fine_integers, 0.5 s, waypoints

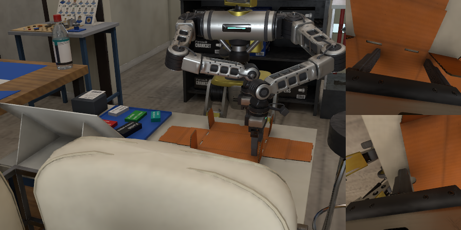R 268 87 14, 0 0 -100, 100 -4 0, 0. L 464 146 15, 0 0 -100, 100 -5 0, 104. Base. Camera 1684 283 640, -87 -32 -38, -33 94 -4
26830,8694,1407,-22624,-21749,-23,0,46375,14641,1480,-22710,-21681,-48,10384,0,0,0

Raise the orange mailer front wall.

27733,8665,1550,-23219,-22363,-1346,0,46070,14701,282,-22802,-21551,-38,10393,-1,4,1
